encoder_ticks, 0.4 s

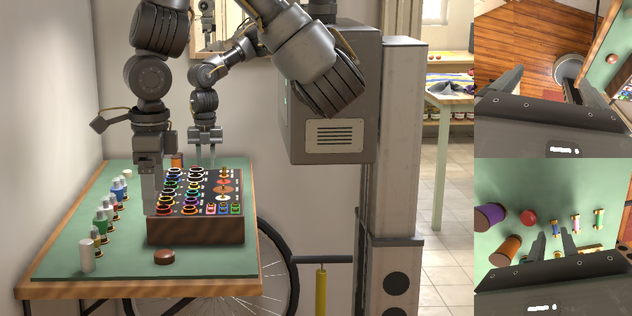R joints 99 83 -127 110 -64 -8 -155, 338 -551 50, 0 0 -100, -100 1 0, 30. L joints 141 -14 137 134 37 18 162, 388 358 273, 0 0 -100, 0 -100 0, 110. Torso joints 802. Base. Camera 247 1381 644, 0 -96 -29, -100 1 -2
3177,2987,609,3294,1325,1959,286,30,3650,1894,3602,3569,2465,2256,3893,110,802,0,0,2048

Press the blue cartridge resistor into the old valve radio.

3148,2980,599,3285,1362,1950,280,30,3650,1893,3603,3568,2465,2257,3893,110,802,0,0,2048
